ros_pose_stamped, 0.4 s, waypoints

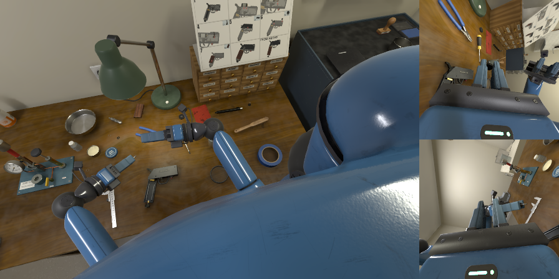R 443 10 308, 33 94 1, 39 -13 -91, 19. L 454 106 197, 43 -81 -40, -25 -53 81, 15. Base. Head -29 63. Camera 85 -31 872, 40 -22 -89, -48 -88 0
right_pose: {position: {x: 0.4433, y: 0.0102, z: 0.3082}, orientation: {x: -0.703, y: -0.030, z: -0.265, w: 0.659}}
right_gripper: {position: 0.0192}
left_pose: {position: {x: 0.4541, y: 0.1061, z: 0.1972}, orientation: {x: 0.836, y: 0.000, z: 0.255, w: 0.485}}
left_gripper: {position: 0.0147}
base: {forward: 0.0000, left: 0.0000, turn_left: 0.000}
head: {pan: -0.505, tilt: 1.098}

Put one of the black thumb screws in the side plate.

right_pose: {position: {x: 0.4377, y: -0.0215, z: 0.3561}, orientation: {x: -0.792, y: -0.213, z: -0.355, w: 0.449}}
left_pose: {position: {x: 0.4422, y: 0.0626, z: 0.1725}, orientation: {x: 0.904, y: -0.107, z: 0.232, w: 0.344}}
left_gripper: {position: 0.0100}
base: {forward: 0.0000, left: -0.0001, turn_left: 0.000}
head: {pan: -0.504, tilt: 1.098}
